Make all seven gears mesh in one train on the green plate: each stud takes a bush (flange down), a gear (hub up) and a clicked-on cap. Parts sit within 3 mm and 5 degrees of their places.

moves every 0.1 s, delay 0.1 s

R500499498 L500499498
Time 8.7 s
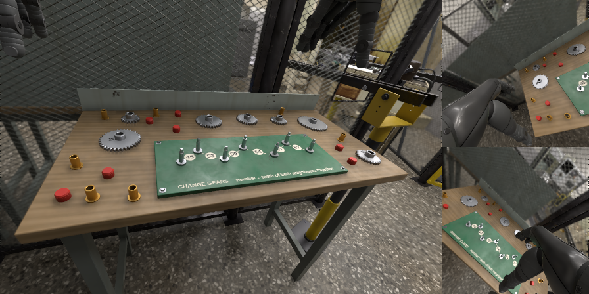C534 R548508341500600500453500588096t515488623i521606624m504606625r487607622l472604602e607513289 L445513315500600500547500412096t515512623i521394624m504394625r487393622l472396602e418501235 E471520

R500496497e501495497 L500496498
R500489496501500500500e503485489 L501489496501500500500e503493500
R501481495e504473483 L501481495e504487498
R501476495e504466481 L501476495e506481497
R501472497501500501500e502462481 L500472497e509477497
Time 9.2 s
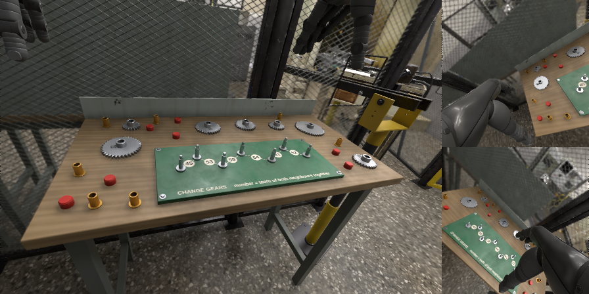C532 R546508344500600501452499588096t515488623i521606624m504606625r487607622l472604602e606510287 L444513318500600501548501412096t515512623i521394624m504394625r487393622l472396602e418503237 E471520

R500473498e500464485 L500474498e509479498
R499476500e499467488 L499477500500500501500e508479498
R498478500e499469489 L499479500e507479497
R499479499e500471490 L499480499e506480497
R499479499e500472491 L499480499e505480497
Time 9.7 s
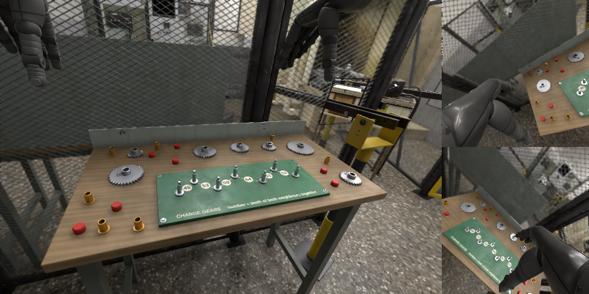C528 R541511353499600501451499587096t515488623i521606624m504606625r487607622l472604602e601507289 L438516326499600500548501412096t515512623i521394624m504394625r487393622l472396602e417507244 E471520

R499478499e499470492 L499477499e506478497
R499478499e498470492 L499478499e507478497
R499478500500500500500e497471493 L499479499e507480498
R499480500e498473494 L499481500500500499500e506481499
R499480500e498473494 L498481501e506481499
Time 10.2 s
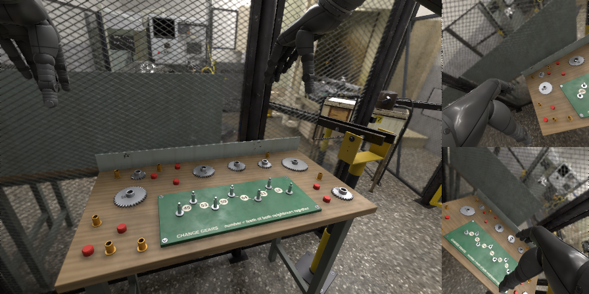C525 R536514361499600501451499587096t515488623i521606624m504606625r487607622l472604602e596506293 L434519334500600500549500413096t515512623i521394624m504394625r487393622l472396602e417510249 E471520

R499482500500500499500e498474494 L498482500e505481499
R498485499e500476495 L498486499e502483499
R498491499e501482496 L499491499500500500500e500488499
R499497500e500492498 L499498500
hold
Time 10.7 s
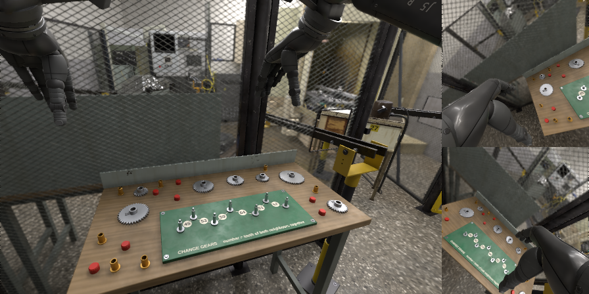C523 R533519366500600500451500587096t515488623i521606624m504606625r487607622l472604602e593505295 L431524339500600500549500413096t515512623i521394624m504394625r487393622l472396602e415513253 E471520

hold
hold
R499497497500500500500
B501499500
B504494498
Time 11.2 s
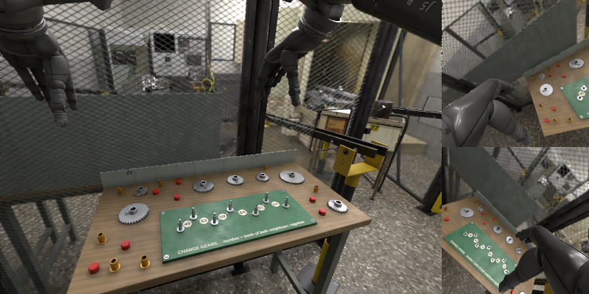C524 R533518366500600500451500587096t515488623i521606624m504606625r487607622l472604602e593505295 L431524339500600500549500413096t515512623i521394624m504394625r487393622l472396602e415513253 E471520

R500499499 B510485495
B515476492
B521467489
B525460487
B529455485
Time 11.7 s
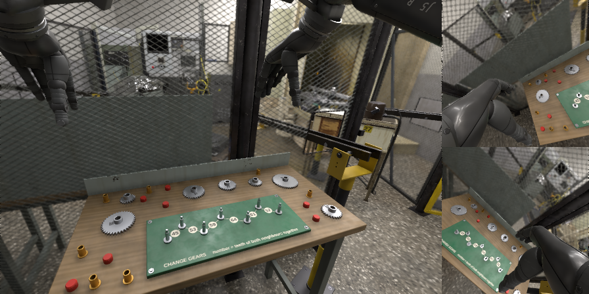C523 R534518366500600500451500587096t515488623i521606624m504606625r487607622l472604602e592505294 L431523339500600500549500413096t515512623i521394624m504394625r487393622l472396602e415513251 E471520

B532449484
B534446483
B536444482
B535445482
B534445482
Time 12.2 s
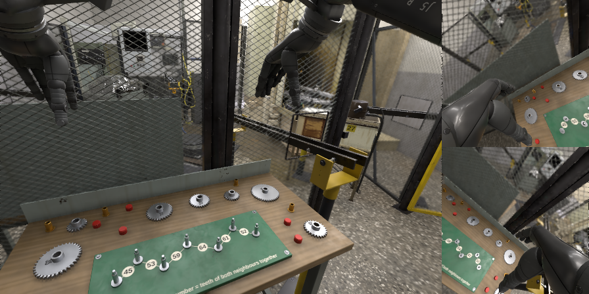C524 R533518366500600500451500587096t515488623i521606624m504606625r487607622l472604602e591505292 L431524339500600500549500413096t515512623i521394624m504394625r487393622l472396602e414512249 E471520

B534446482
B532451484
B528456486
B524462488
B519470490
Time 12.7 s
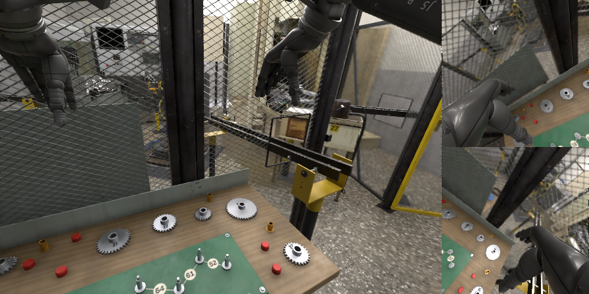C524 R533519365500600500451500587096t515488623i521606624m504606625r487607622l472604602e592505293 L431524338500600500549500413096t515512623i521394624m504394625r487393622l472396602e414512251 E471520

B515478492
B509486495
hold
hold
hold
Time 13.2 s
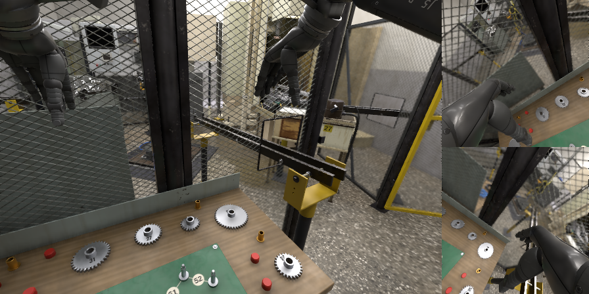C524 R533518365500600500451500587096t515488623i521606624m504606625r487607622l472604602e592505293 L430523338500600500549500413096t515512623i521394624m504394625r487393622l472396602e414512251 E471520

hold
hold
hold
hold
hold
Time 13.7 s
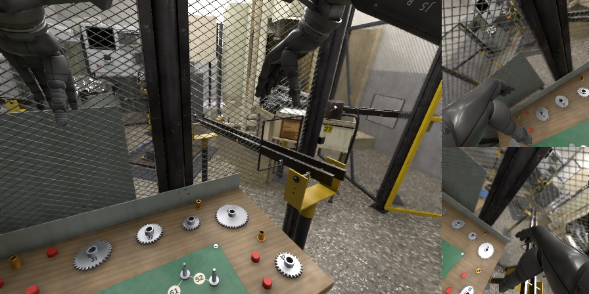C524 R534518366500600500451500587096t515488623i521606624m504606625r487607622l472604602e593505294 L431524339500600500549500413096t515512623i521394624m504394625r487393622l472396602e415512253 E471520

hold
hold
E503503
E520521
E549551
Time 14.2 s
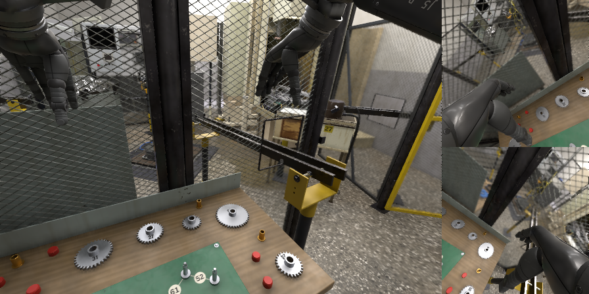C525 R536518365500600500453500588096t515488623i521606624m504606625r487607622l472604602e594504292 L433523340500600500547500412096t515512623i521394624m504394625r487393622l472396602e416512255 E472522

E578582
L499499498 E593598
E589593
E565568
hold
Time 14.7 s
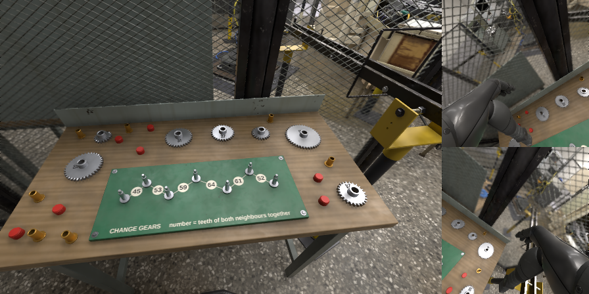C551 R591507343500600500494500600096t515488623i521606624m504606625r487607622l472604602e614494252 L487513363500600500506500400096t515512623i521394624m504394625r487393622l472396602e436502292 E497547

hold
hold
R499499499
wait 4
Li501500500r500511501l500502501
Li502500500m501500500r500542494l502524507
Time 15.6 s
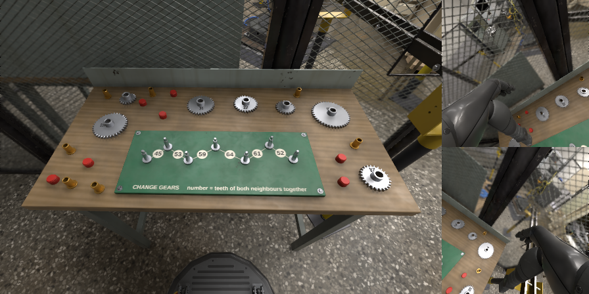C554 R597507339500600500499500600096t515488623i521606624m504606625r487607622l472604602e615493247 L494512364500600500501500400096t515512623i521394624m504394625r487393622l472396602e439501296 E500550

Lm502500500r502564467l506554496
Li502500500r503552448l507562468
Lr502524453l504538454
Ll502512463
Ll500499483
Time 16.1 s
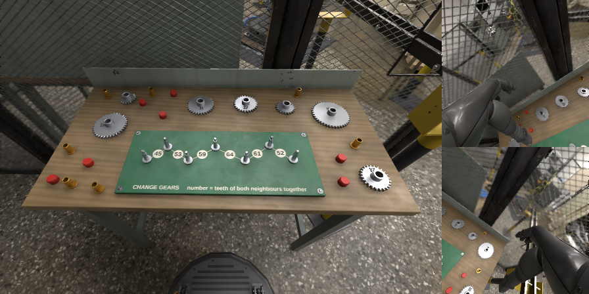C554 R597507339500600500499500600096t515488623i521606624m504606625r487607622l472604602e615493247 L494512364500600500501500400096t515512623i524395624m506394625r490460574l478462577e439501296 E500550

Lr500500498
Lr500500498
Ri501500500r500489501l500498501 Lr500500499
Ri502500500m501500500r500458494l502476507 Ll501500499
Rm502500500r502436467l506446496
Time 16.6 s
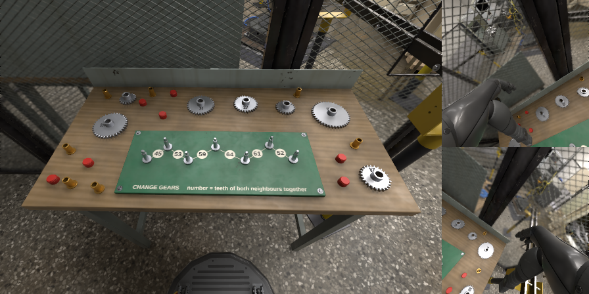C554 R597507339500600500499500600096t515488623i522605624m504606625r487591622l472598605e615493247 L494512364500600500501500400096t515512623i524395624m506394625r490460566l478461560e439501296 E500550

Ri502500500m502500500r503448447l507438468
Rr502475456l504462454
Rl502488462
Rl500500484
Rr500501495l501500495
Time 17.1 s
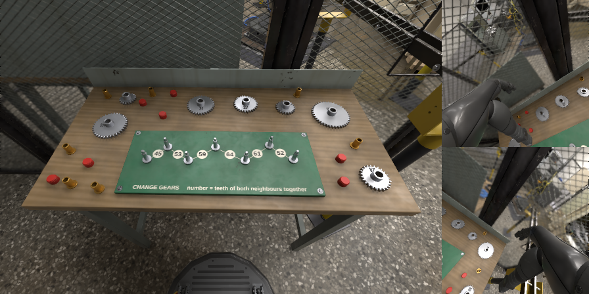C554 R597506339500600500499500600096t515488623i524605624m506606625r490539571l479539562e615493247 L494512364500600500501500400096t515512623i524395624m506394625r490460566l479461560e439501296 E500550

L499499499
L502500498500500498500
Rl500500499 L506501498499501494500
L510503498498502490500
L513503497497502487500e493504502
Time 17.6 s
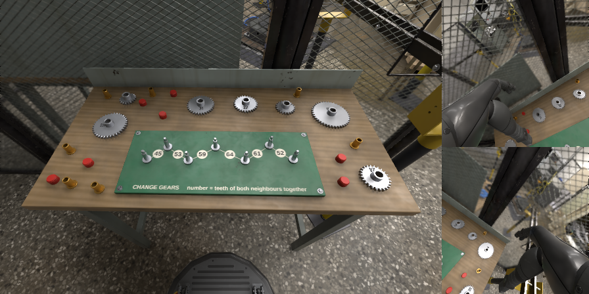C554 R597506339500600500499500600096t515488623i524605624m506606625r490540566l479539560e615493247 L497513364508600498499499400096t515512623i524395624m506394625r490460566l479461560e438502297 E500550

L518503495496501483500e491503501
L522501492494501479500e490506502
L525500490492501475500e488510504
L526496487490501471500e485511505
L528490484487500467500e483513505
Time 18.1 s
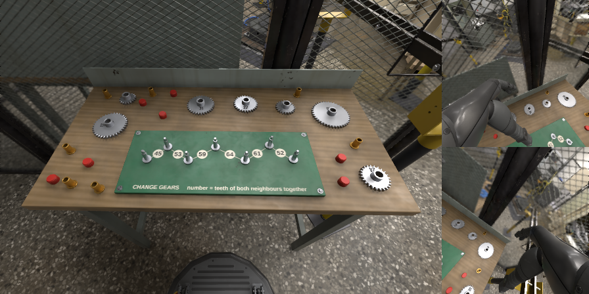C554 R597507339500600500499500600096t515488623i524605624m506606625r490540566l479539560e615493247 L510513360542590488495489401096t515512623i524395624m506394625r490460566l479461560e434505298 E500550

L526484481483499465500e483514505
L522477479479498463500e482514504
L517470479474498460500e479517503
L510463480469497458500e478519503
L501457483465497457500e477519502
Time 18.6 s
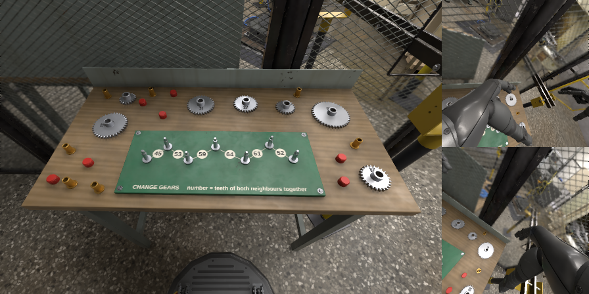C554 R597506339500600500499500600096t515488623i524605624m506606625r490540566l479539560e615493247 L526497348591523465478456413096t515512623i524395624m506394625r490460566l479461560e421514300 E500550

L490454488460497457500e476521501
L479452495456498457500e476523500
L469456503453499458500e477523499
L459462511449501458500e476524497
L452471519446503459500e476524495
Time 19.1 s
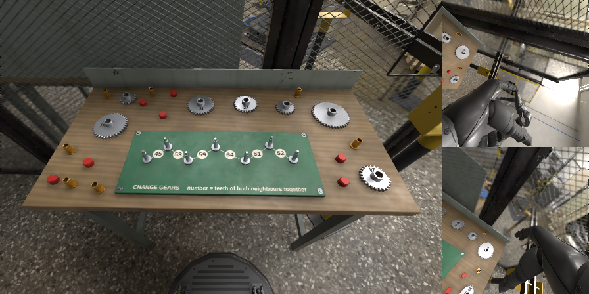C554 R597506339500600500499500600096t515488623i524605624m506606625r490540566l479539560e615493247 L513470349572431492434436462096t515512623i524395624m506394625r490460566l479461560e409525300 E500550

L446483526443504459500e476522493
L443497529442504460500
L444513531442505461500
L448528529443506462500
L453541525444505463500
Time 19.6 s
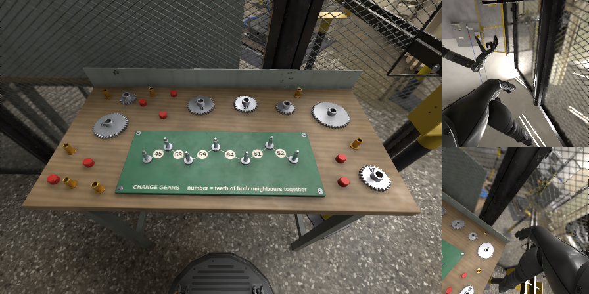C554 R597507339500600500499500600096t515488623i524605624m506606625r490540566l479539560e615493247 L482473368516435574401494515096t515512623i524395624m506394625r490460566l479461560e395537294 E500550

L457552519444504464500
L460562512445502466500
L462568502445499468500
L463572492447496470500
L463572483451493473500e479516475
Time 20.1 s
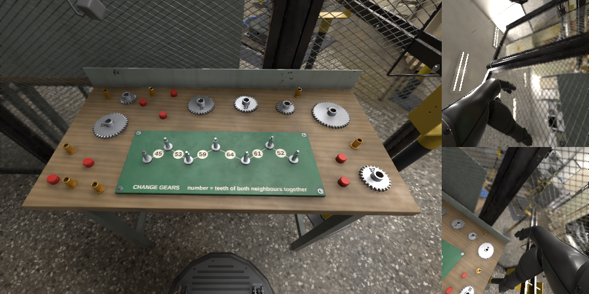C554 R597507339500600500499500600096t515488623i524605624m506606625r490540566l479539560e615493247 L460511374503528596421560485096t515512623i524395624m506394625r490460566l479461560e383547283 E500550

L461571475453489477500e479517473
L459564469457487482500e480510470
L457558464461485486500e480507467
L458549461467484490500e482504466
L459544459470484493500e484502466
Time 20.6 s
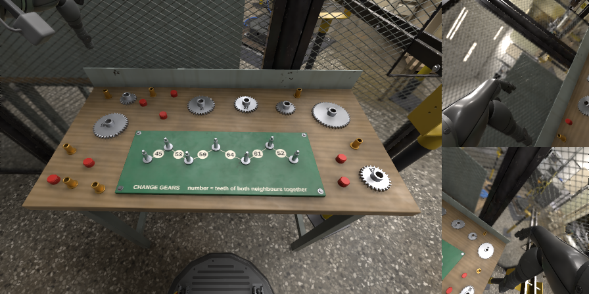C554 R597506339500600500499500600096t515488623i524605624m506606625r490540566l479539560e615493247 L440546357504583555451550428096t515512623i524395624m506394625r490460566l479461560e374552269 E500550

L462535460474485496500e488499470
L466529461477486498500e490499472
L472523464480487499500e492496475
L476518468483489500500e494497479
L480513473487491501500
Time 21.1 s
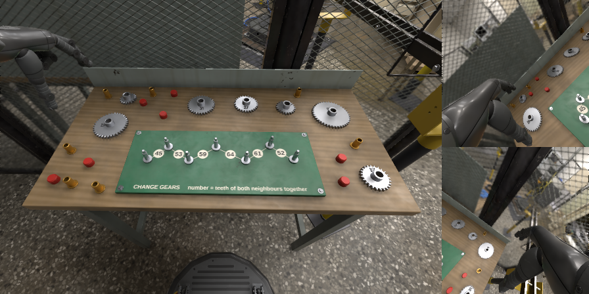C554 R597506339500600500499500600096t515488623i524605624m506606625r490540566l479539560e615493248 L421565332501599513479513403096t515512623i524395624m506394625r490460566l479461560e367552250 E500550

L485510479490493501500
L490506484492495501500
L494504490495497500500
L497501496498498500500
hold
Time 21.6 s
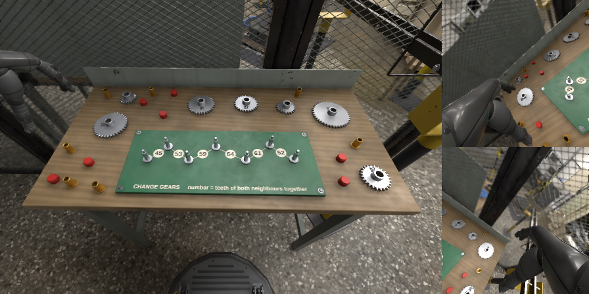C554 R597506339500600500499500600096t515488623i524605624m506606625r490540566l479539560e615493248 L415568324500600500488500401096t515512623i524395624m506394625r490460566l479461560e366550244 E500550

hold
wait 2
L501499500
L501498500
hold
hold
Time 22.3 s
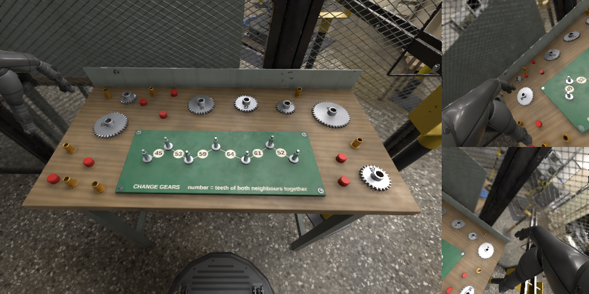C554 R597506339500600500499500600096t515488623i524605624m506606625r490540566l479539560e615493248 L416568324500600500488500401096t515512623i524395624m506394625r490460566l479461560e366551245 E500550

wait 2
R499499500501501502500
R497498499501502506500
R495498499502503510500e504502494
R493497498504504514500e506504491
R491495497504505519500e508506489
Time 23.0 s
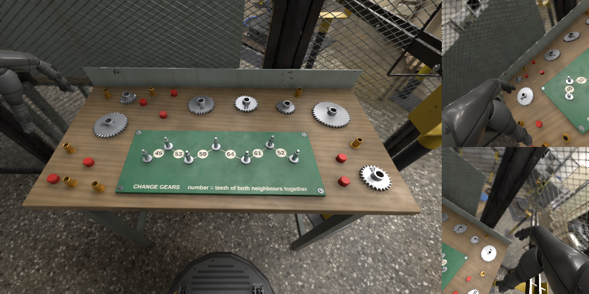C554 R595506339489599503503498600096t515488623i524605624m506606625r490540566l479539560e617495245 L416568324500600500488500401096t515512623i524395624m506394625r490460566l479461560e366551245 E500550

R489492497504505524500e510508488
R487488496504507528500e511510486
R486486495503508532500e512513485
R485481494503508538500e514515484
R487476493501508542500e515517484
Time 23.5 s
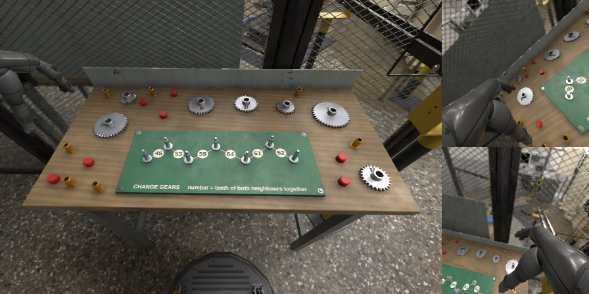C554 R586499337442580514518496598096t515488623i524605624m506606625r490540566l479539560e623501237 L416568324500600500488500401096t515512623i524395624m506394625r490460566l479461560e366550245 E500550

R490471492499508547500e515520485
R494467491496507552500e515524485
R501463490493505556500e515526486
R508462490490502560500e515528488
R516464490486499563500e514530490
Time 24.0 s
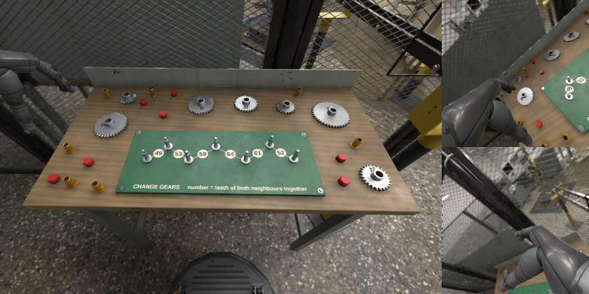C554 R581479332402501522521525594096t515488623i524605624m506606625r490540566l479539560e631513230 L416568324500600500488500401096t515512623i524395624m506394625r490460566l479461560e366551245 E500550

R523468492483496566500e514533493
R529476496480492566500e513534497
R533486501477487568500e511534501
R534498508474483569500
R530511515472480568500
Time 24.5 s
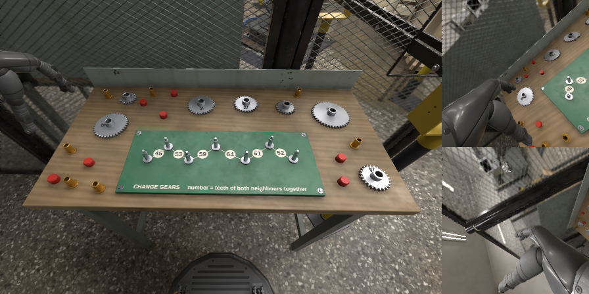C554 R598462330461414532454548575096t515488623i524605624m506606625r490540566l479539560e638531229 L416568324500600500488500401096t515512623i524395624m506394625r490460566l479461560e365551245 E500550

R523524522469477568500
R513537527467476565500
R502548530465478561500
R491557530463481558500
R483564526462484553500e500520517
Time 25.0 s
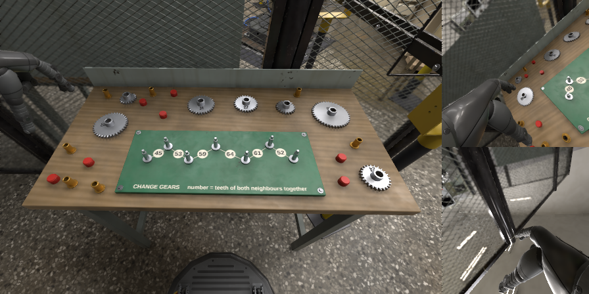C554 R609483345534454582406483529096t515488623i524605624m506606625r490540566l479539560e640547237 L416568324500600500488500401096t515512623i524395624m506394625r490460566l479461560e365551245 E500550

R479567520462489546500e499509512 Le499498499
R479567512461494540500e500506511
R479565504462498535500e500505511
R481563498464502529500e500505509
R483559492466505525500e500502508
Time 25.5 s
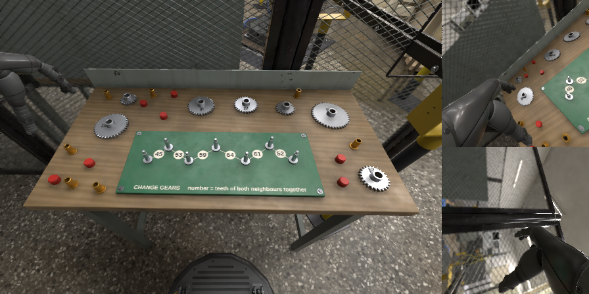C554 R599519353525538589431443543096t515488623i524605624m506606625r490540566l479539560e639551242 L416569324500600500488500401096t515512623i524395624m506394625r490460566l479461560e365551245 E500550

R485553487468506521500e499501507
R486548482469508518500e499502509
R488543480471509515500e500502507
R490537479474509512500e499501507
R492531478477509509500e499501506
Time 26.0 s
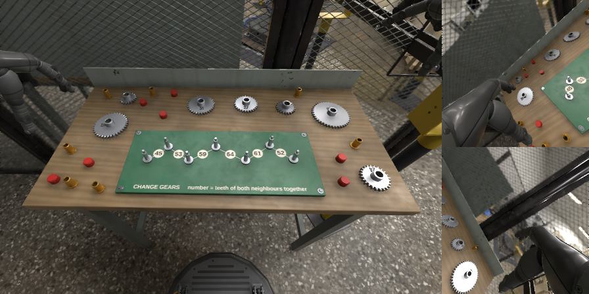C554 R590550344509587548460459582096t515488623i524605624m506606625r490540566l479539560e639551245 L416568324500600500488500401096t515512623i524395624m506394625r490460566l479461560e366551245 E500550

R493527478479509507500e500501505
R495522480482508506500e498499506
R496518483484507504500e499501506
R497514485487506502500e499501506
R497510488490505501500e500501504
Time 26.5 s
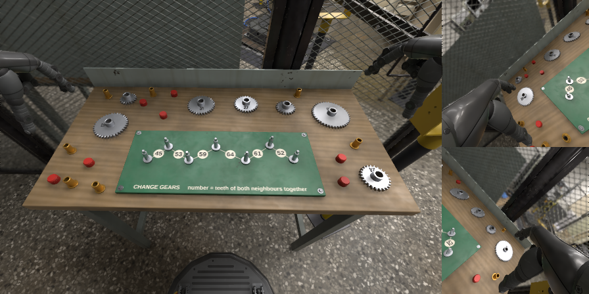C554 R586566330501600510479491597096t515488623i524605624m506606625r490540566l479539560e638552248 L416568324500600500488500401096t515512623i524395624m506394625r490460566l479461560e366551245 E500550

R498507491493504501500
R499504494495502501500
hold
hold
hold
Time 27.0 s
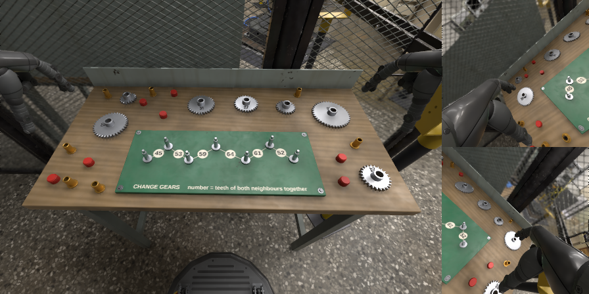C554 R585568326500600500484500599096t515488623i524605624m506606625r490540566l479539560e638552249 L416568324500600500488500401096t515512623i524395624m506394625r490460566l479461560e366551245 E500550

hold
hold
R501499501
hold
R500499500
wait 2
R503506503500501500500t500503501i500494501m500497500 L497506497t500497501i500506501m500503500
R506513505500502500500t500509501i500488501m500491500 L494512493500499500500t500492501i500512501m500509500
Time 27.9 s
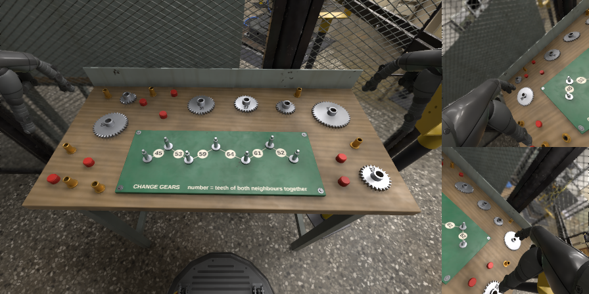C554 R586568326500600500484500599096t515488623i524605624m506606625r490540566l479539560e638552249 L416568324500600501488501401096t515512623i524395624m506394625r490460566l479461560e365551243 E500550

R507515505500502500500t500512501i500486501m500488500 L493514491t500488501i500514501m500512500
R507515505500502500500t500512500i500488500m500488500 L494514491499499500500t500489500i500512500m500512500
R507516505500502500500t500511500i500489500m500488500 L494514491499499500500t500489500i500511500m500512500
R507516506500502500500t500512500i500489500m500488500 L494514492500498500500t500487500i500511500m500512500
R507515506500502500500t500514500i500489500m500488500 L493514492t500486500i500511500m500512500
